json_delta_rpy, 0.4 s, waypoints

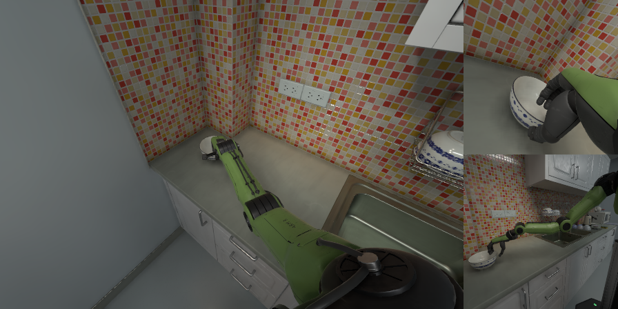R 751 -296 85, 31 -4 -95, 91 -27 31, 40, tips 15 19 124, 21 74 125, 4 75 125, -12 75 122. Base. Head -29 43. Camera 123 -40 702, 64 -35 -68, -48 -88 0

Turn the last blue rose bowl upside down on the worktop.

{"arm": {"position": {"x": 4.8, "y": -2.3, "z": -27.7}, "rotation": {"roll": 0.0, "pitch": 0.0, "yaw": 0.5}, "grip": 0.30, "thumb": {"thumb_x": -0.9, "thumb_y": 5.7, "thumb_z": 0.0}, "index": {"index_x": 0.0, "index_y": -6.8, "index_z": 0.0}, "middle": {"middle_x": 0.0, "middle_y": -6.7, "middle_z": 0.0}, "ring": {"ring_x": 0.0, "ring_y": -8.3, "ring_z": 0.0}}}
